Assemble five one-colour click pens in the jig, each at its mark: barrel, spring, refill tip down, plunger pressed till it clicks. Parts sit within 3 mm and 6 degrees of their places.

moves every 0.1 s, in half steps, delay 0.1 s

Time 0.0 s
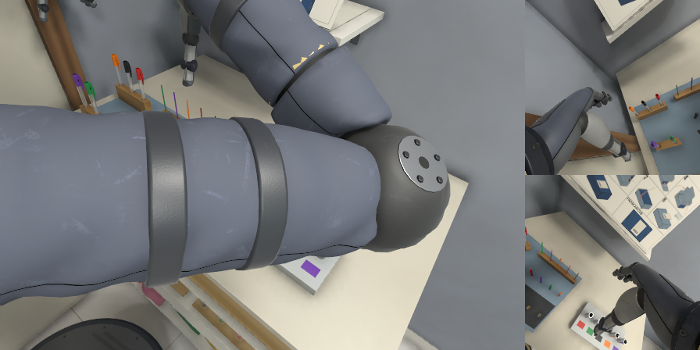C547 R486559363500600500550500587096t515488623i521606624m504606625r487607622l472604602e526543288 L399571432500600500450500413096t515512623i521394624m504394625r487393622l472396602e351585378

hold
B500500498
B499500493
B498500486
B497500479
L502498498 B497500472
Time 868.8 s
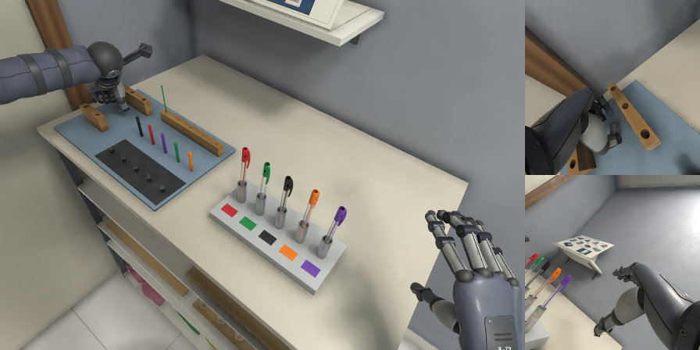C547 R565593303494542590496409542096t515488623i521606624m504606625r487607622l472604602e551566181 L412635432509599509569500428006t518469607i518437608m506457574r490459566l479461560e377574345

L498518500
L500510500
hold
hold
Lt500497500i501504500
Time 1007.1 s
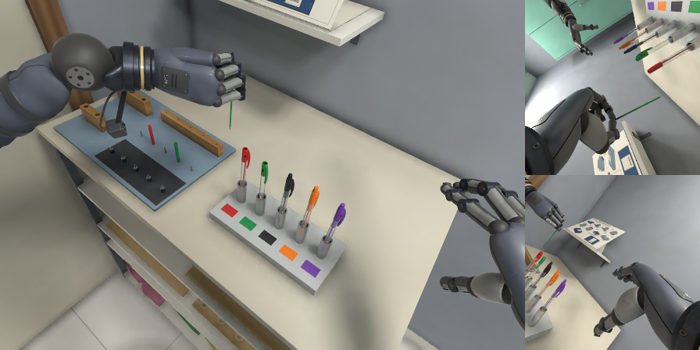C547 R565579301495568573495427568096t515488623i521606624m504606625r487607622l472604602e558542175 L497567366562518577422498563000t517462606i520449608m507456570r491459562l479460556e379590328

L560488426500516500500e561518491
L553496436500514500500e555516488
L538508454500510500500
L523514474
L509512491
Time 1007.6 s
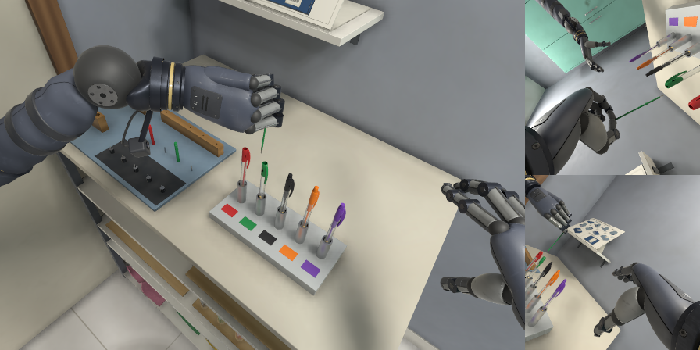C547 R565579301495568573495427568096t515488623i521606624m504606625r487607622l472604602e558542175 L510566349570518569430498571000t517462606i520449608m507456570r491459562l479460556e393594326

hold
L498502500500502500500
hold
hold
L499502496499500496500
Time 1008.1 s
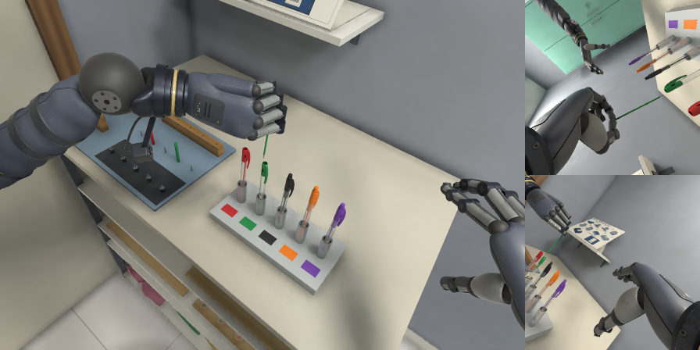C547 R565579301495568573495427568096t515488623i521606624m504606625r487607622l472604602e558542175 L511567348570518569430498572000t517462606i520449608m507456570r491459562l479460556e393595326

L499506494501500492500
L497522494
L498538498
L500554500
L500564502
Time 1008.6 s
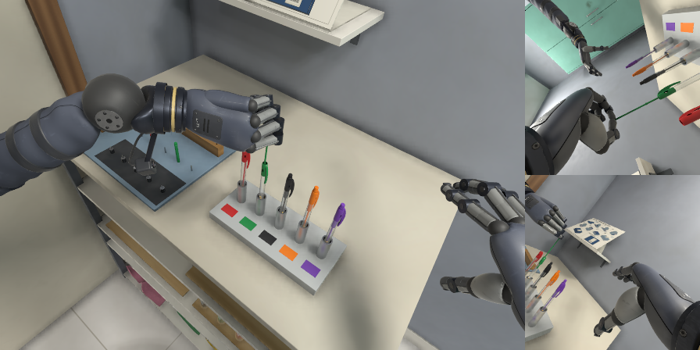C547 R565579301495568573495427568096t515488623i521606624m504606625r487607622l472604602e558542175 L511575347571516569430500572000t517462606i520449608m507456570r491459562l479460556e389596322

L500570500
L498566500
L498552500e486504486
L500534500e492504489
L500516500
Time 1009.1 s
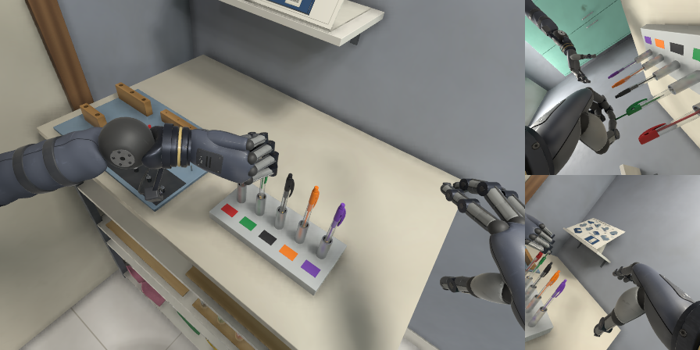C547 R565578301495568573495427568096t515488623i521606624m504606625r487607622l472604602e558542175 L511590348571515569430500572000t517462606i520449608m507456570r491459562l479460556e384597319

L500506500
L500500500
hold
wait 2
L500506500
L498512500
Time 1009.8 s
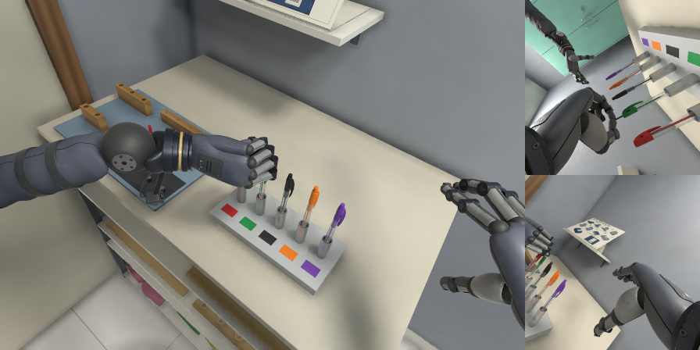C547 R565579301495568573495427568096t515488623i521606624m504606625r487607622l472604602e558542175 L511591348571516569430500572000t517462606i520449608m507456570r491459562l479460556e384597319

L498516500
L498514500
L500508500
hold
L500500500
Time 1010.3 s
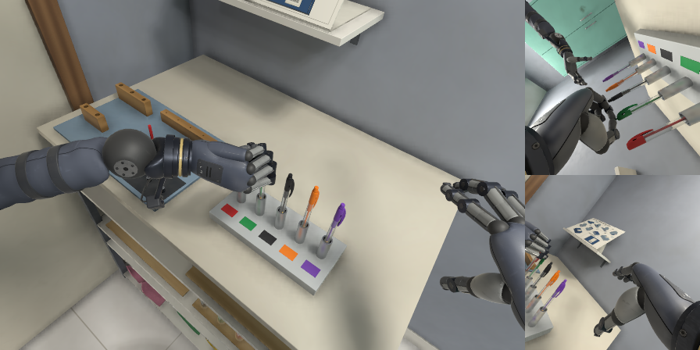C547 R565579301495568573495427568096t515488623i521606624m504606625r487607622l472604602e558542175 L511594348571516569430500572000t517462606i520449608m507456570r491459562l479460556e383597319

hold
Lt501498499i500502499
Lt500499500i500501500
Lt500501500i500499500
Lt500502500i500498500
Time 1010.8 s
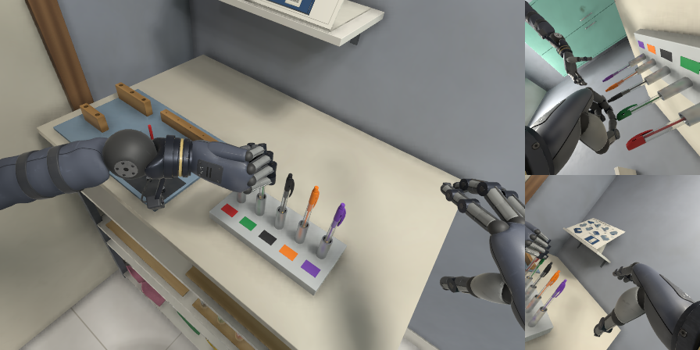C547 R565579301495568573495427568096t515488623i521606624m504606625r487607622l472604602e558542175 L511594348571516569430500572000t518462606i519449608m507456570r491459562l479460556e383597319

Lt500504500i500496500
Lt500507501i499490500m500500502r500500502l500500502
Lt500504500m500500503
Lm500500503
Li499498500m500500502r500500502l500500501
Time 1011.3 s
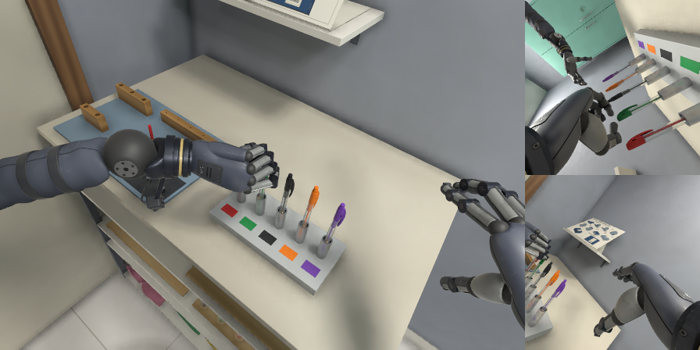C547 R565579301495568573495427568096t515488623i521606624m504606625r487607622l472604602e558542175 L511594348571516569430500572006t517468606i519438608m507456573r491459564l479461558e383597319

Ll500500501
Lm499500501
hold
Lm500500501
Ll501500501
R498508500504500499500
R498518502510500501500
R500534502518500501500
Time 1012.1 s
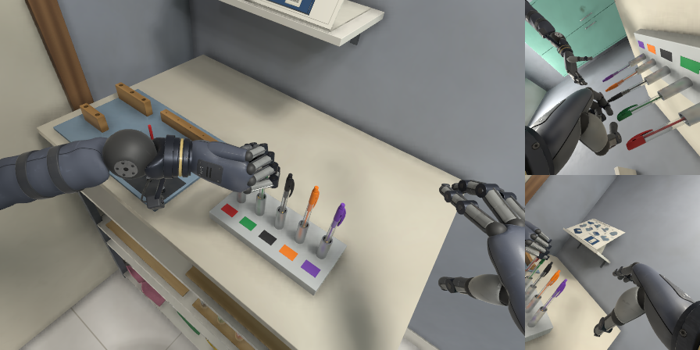C547 R565580302495566575495425566096t515488623i521606624m504606625r487607622l472604602e557545175 L511594348571516569430500572006t517468606i518438608m506456574r491459566l479461560e383597319

R503546504527500502500
R501554504531500502500
R501552504529500502500
R498540502523500503500
R498526502514500502500
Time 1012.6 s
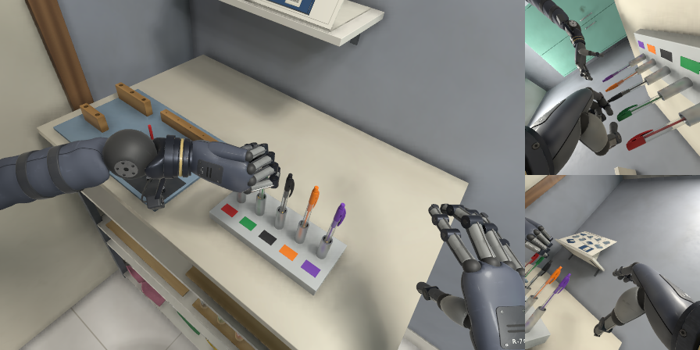C547 R565591303494547588496412547096t515488623i521606624m504606625r487607622l472604602e552561178 L511594348571516569430500572006t517468606i518438608m506456574r491459566l479461560e383597319

R500512500508500499500
R500504500502500500500
hold
hold
L500488500t500502500i500499500
L500472500
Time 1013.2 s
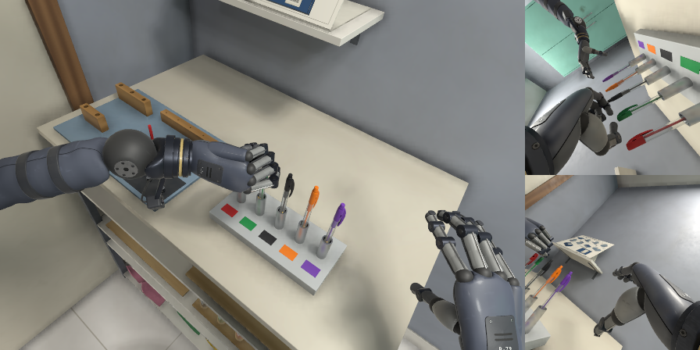C547 R565593303493543590497410542096t515488623i521606624m504606625r487607622l472604602e550566180 L511594348571516569430500572006t517468606i518438608m506456574r491459566l479461560e383597319

L500452500
L500444500
L500450500
L500464500
L500480500
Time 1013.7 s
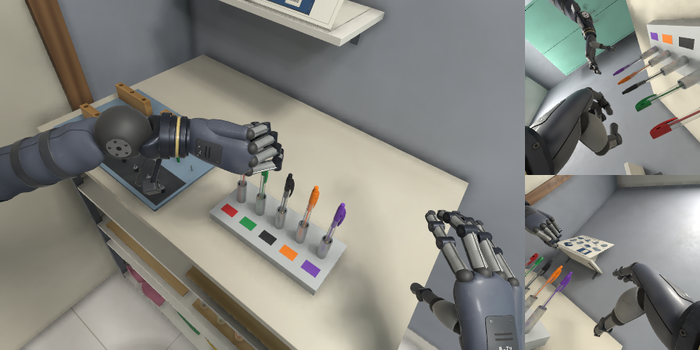C547 R565593303493543590497410543096t515488623i521606624m504606625r487607622l472604602e550566180 L511583348571516569430500572008t517470606i518437608m506456574r491459566l479461560e386597321

hold
hold
hold
L500502498
L501502496
L503502492501500504500e503496508
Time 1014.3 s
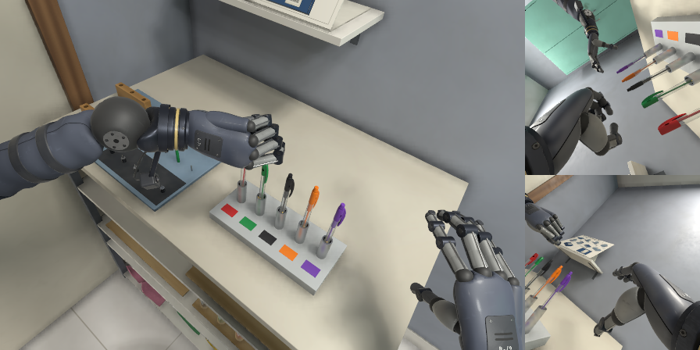C547 R565593303493543590497410543096t515488623i521606624m504606625r487607622l472604602e550566180 L511580347571516569430500572008t517470606i518437608m506456574r491459566l479461560e387597321

L504504485501498508500e501488522
L506506483501496510500e501482532
L504508483501494510500e502478538
L500506486503492508500e500472542
L496504486503490506500e499468547
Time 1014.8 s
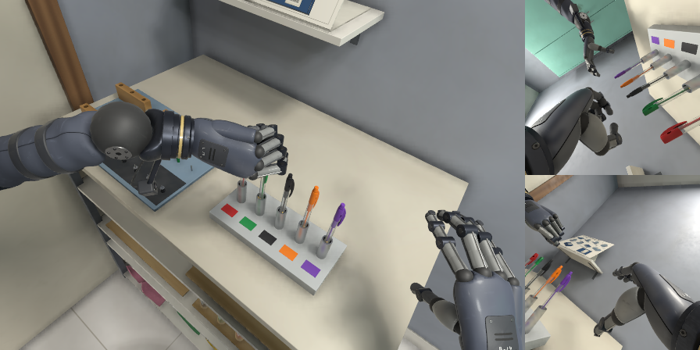C547 R565593303493543590497410543096t515488623i521606624m504606625r487607622l472604602e550566180 L512582344567520571428494569008t517470606i518437608m506456574r491459566l479461560e387593327

L493500491502488502500e499464547
L489496496504486497500e497462545
L486492498503486493500e496462541
L486488498503488490500e495464535
L486486498502490488500e494468531
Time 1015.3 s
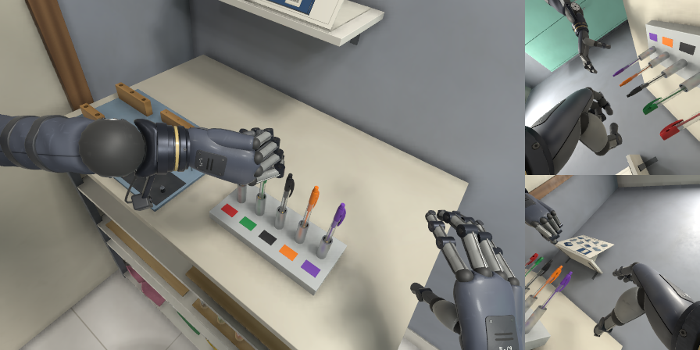C547 R565593303493543590497410543096t515488623i521606624m504606625r487607622l472604602e550566180 L509581342558516580420493560008t517470606i518437608m506456574r491459566l479461560e387584339

L488488498500492488500e496474525
L490490497501496490500e496480517
L494492499501498494500e497488510
Le499494504
hold
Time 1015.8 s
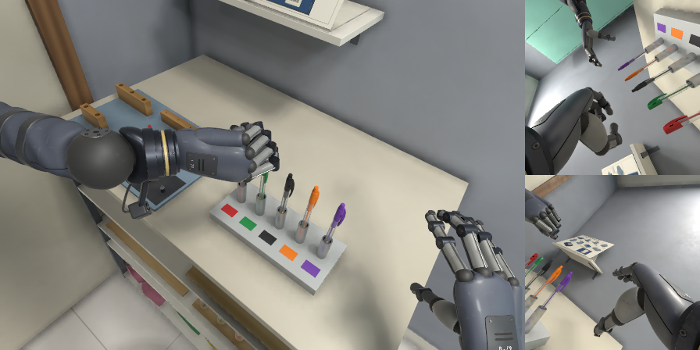C547 R565593303493543590497410543096t515488623i521606624m504606625r487607622l472604602e550566180 L506578342556510582417500556008t517470606i518437608m506456574r491459566l479461560e386578344

hold
hold
L500512500
L500526500
L500542500
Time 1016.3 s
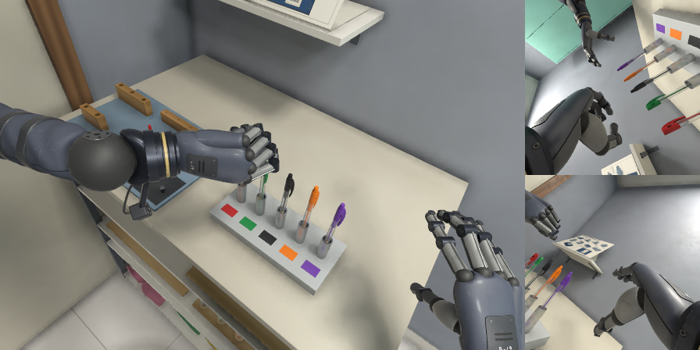C547 R565593303493543590497410543096t515488623i521606624m504606625r487607622l472604602e550566180 L506580342556510582417500556008t517470606i518437608m506456574r491459566l479461560e385578344

L500550498
L498546500
L498532500
L500516498
hold
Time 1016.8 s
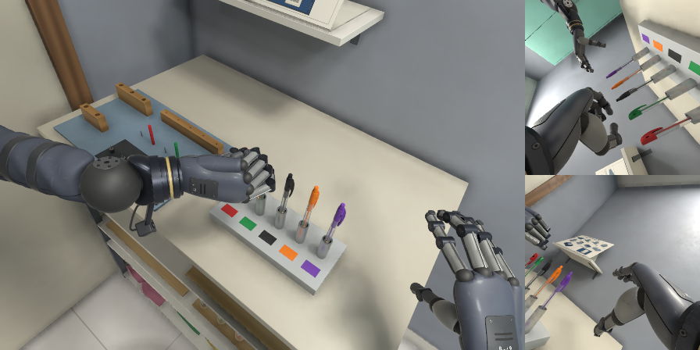C547 R565593303493543590497410543096t515488623i521606624m504606625r487607622l472604602e550566180 L506590342556510582417500556008t517470606i518437608m506456574r491459566l479461560e383583339

L500502500
hold
hold
L500510500
L500526500
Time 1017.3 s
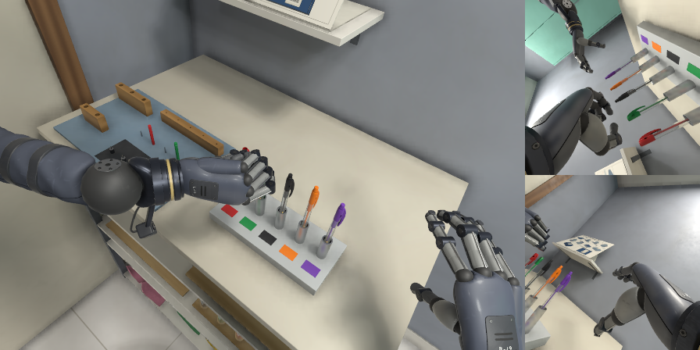C547 R565593303493543590497410543096t515488623i521606624m504606625r487607622l472604602e550566180 L506591342556510583417500556008t517470606i518437608m506456574r491459566l479461560e383584338

L500546500500498498500e497518480
L500560500e496524472
L500568500e495528464
L500568500e494528462
L500554500e498522470
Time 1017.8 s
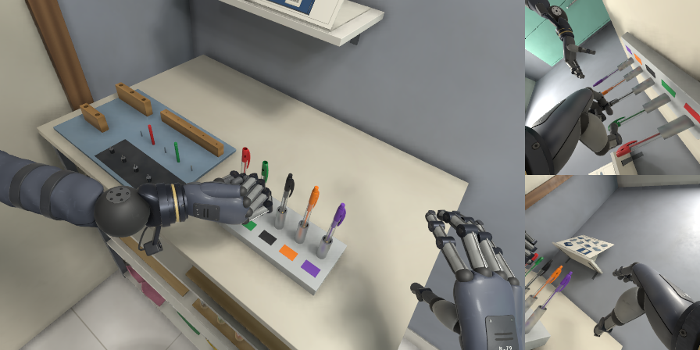C547 R565593303493543590497410543096t515488623i521606624m504606625r487607622l472604602e550566180 L506605342555510583417501555008t517470606i518437608m506456574r491459566l479461560e382589332

L500536500e499514480
L500516502e499506490
L500504500
hold
hold
L503500506
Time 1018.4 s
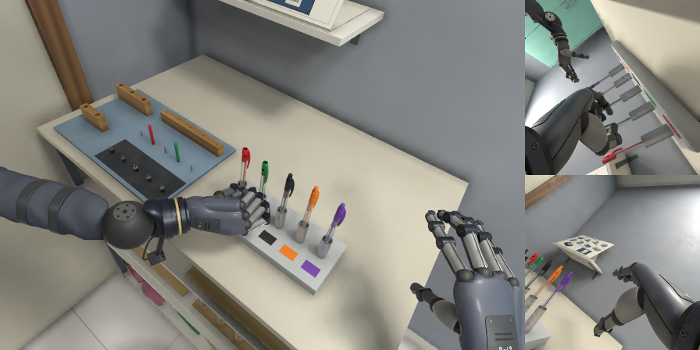C547 R565593303493543590497410543096t515488623i521606624m504606625r487607622l472604602e550566180 L506612342555510583417501555008t517470606i518437608m506456574r491459566l479461560e382592327

L508500515
L516500524
L518500528498502502500
L516500524
L511500519
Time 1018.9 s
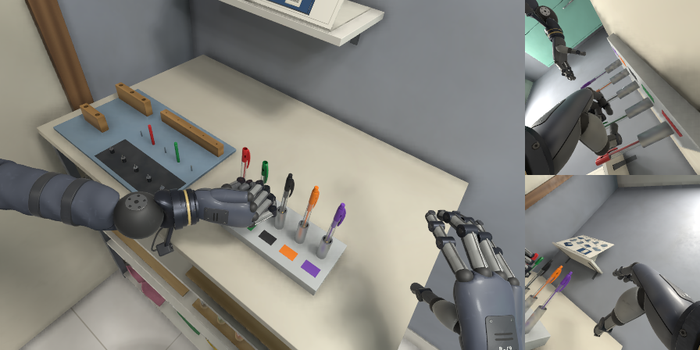C547 R565593303493543590497410543096t515488623i521606624m504606625r487607622l472604602e550566180 L509612347555511583417500556008t517470606i518437608m506456574r491459566l479461560e384591329

hold
L501498504
L500498500
Lt500495500i500505500
hold
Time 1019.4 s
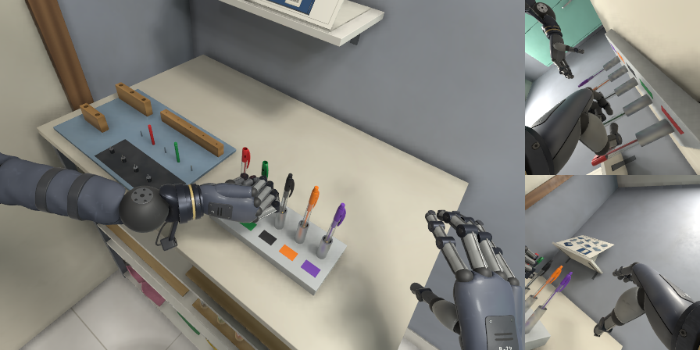C547 R565593303493543590497410543096t515488623i521606624m504606625r487607622l472604602e550566180 L511612349555511582417500556008t517470606i518437608m506456574r491459566l479461560e386591330

Li501505500
Lt500498500i501505500
Li501505500
Lt500498500
Lt500500499i500502498m500500499l500500499
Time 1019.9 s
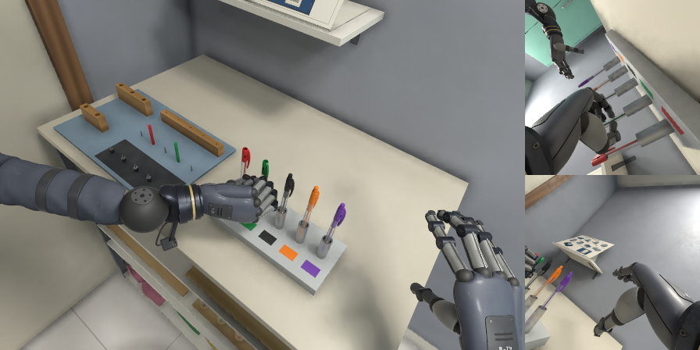C547 R565593303493543590497410543096t515488623i521606624m504606625r487607622l472604602e550566180 L511612349556511582417500556000t517465607i519445609m506456574r491459566l479461560e386591330

Lt500498497i500503497m500500497r499500497l500500497
hold
Lt501496499i501504499m500500497r500500497l500500497
Lm500500497r500500497l500500498
Lm500500497l500500498
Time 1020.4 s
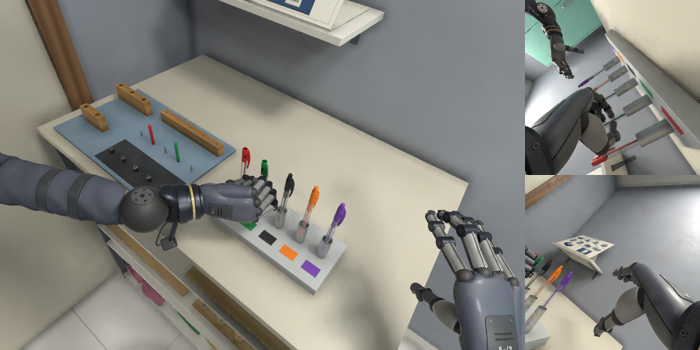C547 R565593303493543590497410543096t515488623i521606624m504606625r487607622l472604602e550566180 L511612349555511582417500556000t517465606i519445608m507456571r490460562l479460556e386591330

Lm500500497r500500497l501499498
L500494500t500497498m500500497l501499498
L498480500m500500497r500499498l500499498
L498464500t500496498i500504498m500500497
L500452500r500499499
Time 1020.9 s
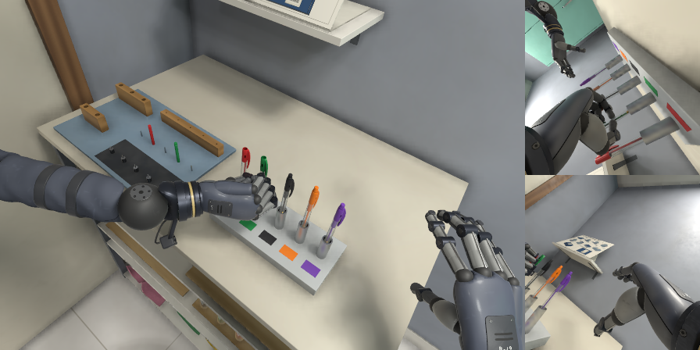C547 R565593303493543590497410543096t515488623i521606624m504606625r487607622l472604602e550566180 L510608349555511583417500556000t518464606i519447608m507456565r490459559l478459553e385589333

L502452500r500499499
L500460500l500500499
L500474500
L500486500
hold
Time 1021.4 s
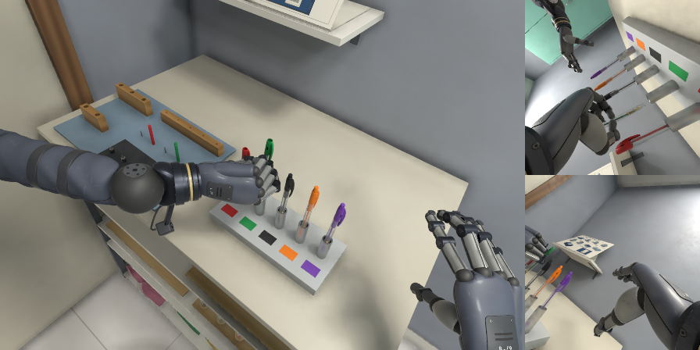C547 R565593303493543590497410543096t515488623i521606624m504606625r487607622l472604602e550566180 L511599349555511582417500556000t517464606i519447608m507456564r490458558l478459552e386585338

hold
hold
L500486500
L500468500
L500442500
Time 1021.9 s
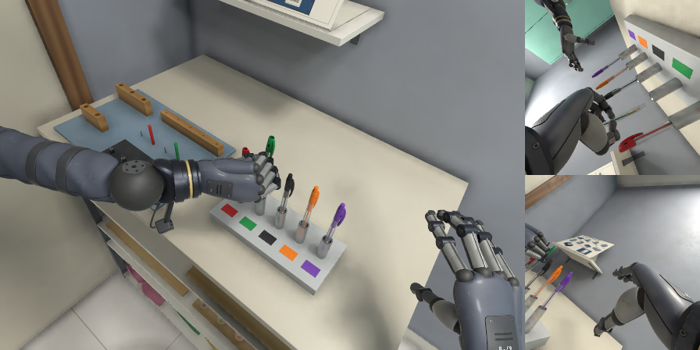C547 R565593303493543590497410543096t515488623i521606624m504606625r487607622l472604602e550566180 L511597349555511582417500556000t517464606i519447608m507456564r490458558l478459552e386584338

L498422502e508458541
L499408508e511448549
L501408518498496500500e515446546
L503434520488488502500
L505464519479478505500
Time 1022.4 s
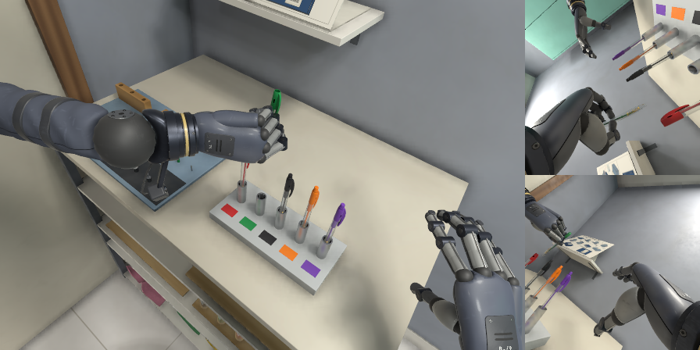C547 R565593303493543590497410543096t515488623i521606624m504606625r487607622l472604602e550566180 L510576351554512583416501554000t517464606i519447608m507456564r490458558l478459552e388574348

L505482519475474506500
L505484523475474506500
L504488528473474506500
L504492530473472506500
L504494530475472506500
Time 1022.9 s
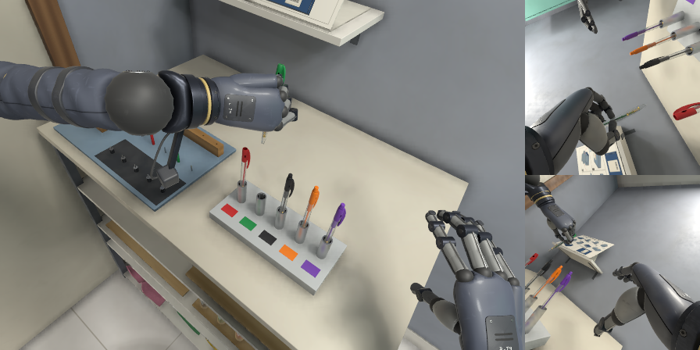C547 R565593303493543590497410543096t515488623i521606624m504606625r487607622l472604602e550566180 L511572358532536588406506532000t517464606i519447608m507456564r490458558l478459552e399571351

L505494532475474506500
L505496534475474506500
L505498534475474506500
L505502534475474506500
L505502534475474506500
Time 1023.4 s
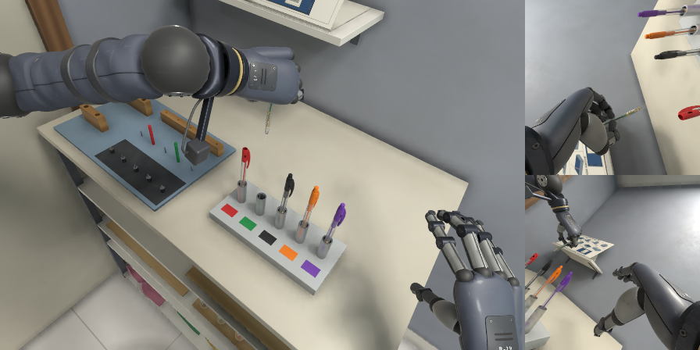C547 R565593303493543590497410543096t515488623i521606624m504606625r487607622l472604602e550566180 L511572367508557582400505507000t517464606i519447608m507456564r490458558l478459552e410569351

L505504534475474506500
L503506534474472502500
L501510534475472496500
L501514534478474491500
L501518534480474489500
